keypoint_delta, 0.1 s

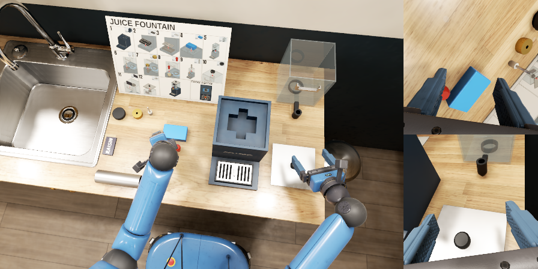R 334 882 211, -17 57 80, 98 0 21, 94. L -161 908 267, -19 89 42, -35 -46 81, 67. Base. Camera 992, -2 95 32, 100 2 0

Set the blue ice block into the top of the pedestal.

R500500500 L484500518498522473555497499
